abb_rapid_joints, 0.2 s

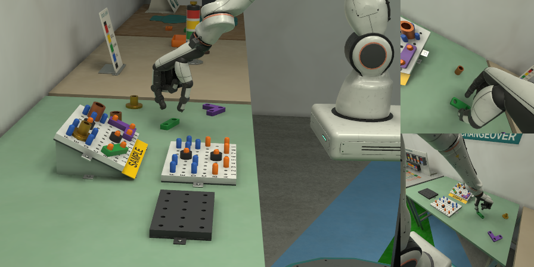R joints 5 10 125 -57 21 65, 600 -80 72, -2 1 -100, 88 -48 -2, 20, tips 21 37 176, 22 96 178, 9 61 105, -14 57 94, -30 56 85. Torso joints 470. Camera 595 1799 591, -4 -95 -31, -100 3 3
MoveAbsJ [5.0,10.4,125.0,-56.9,20.5,64.9], vmax, fine, tool0;
g_MoveTo 19.9;
Set_thumb [21.2,37.4,176.3];
Set_index [21.6,95.8,178.1];
Set_middle [9.1,61.3,105.1];
Set_ring [-13.8,56.8,93.8];
Set_little [-30.2,55.6,84.9];
Set_torso [469.6];

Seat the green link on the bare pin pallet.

MoveAbsJ [7.1,13.3,125.2,-64.7,15.6,72.1], vmax, fine, tool0;
Set_thumb [21.1,37.5,176.3];
Set_index [21.4,95.1,178.0];
Set_middle [9.0,61.5,105.5];
Set_ring [-13.9,57.3,93.4];
Set_little [-29.8,55.6,84.9];
